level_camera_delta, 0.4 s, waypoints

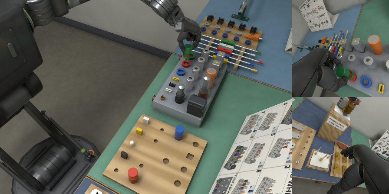R -328 559 101, 0 100 0, 72 0 -70, 96, tips 15 -12 123, 21 106 124, 4 106 125, -13 107 122, -28 104 102. L 158 661 798, -1 100 0, -96 0 -29, 13, tips 17 -28 124, 17 -66 125, 7 -45 63, -10 -43 56, -22 -42 51. Base. Camera 807, 0 77 64, 100 1 0

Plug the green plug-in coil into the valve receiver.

R500500500 L528503552500500500487t502480493i501521493m500500500r500500500l500500500
